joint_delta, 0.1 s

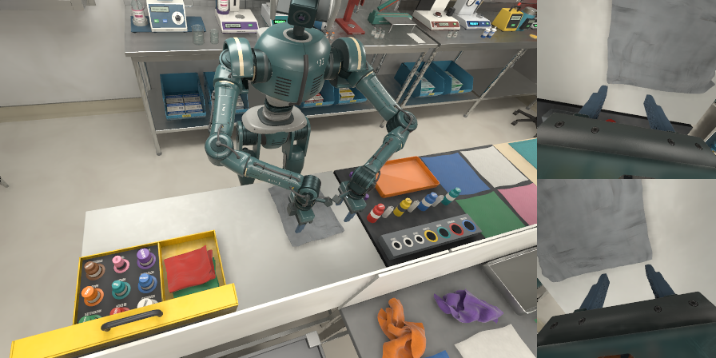R joints 67 20 -81 80 69 -88 -33, 495 -78 95, -1 -2 -100, 100 3 -1, 64. L joints 70 28 -86 85 73 -84 -32, 491 121 97, -1 2 -100, -100 -1 1, 64. Torso joints 489. Base. Camera 931 -417 961, -57 27 -77, 27 95 13

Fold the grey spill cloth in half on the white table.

R494483494447497530459492 L485480496457489520491492 B500500500
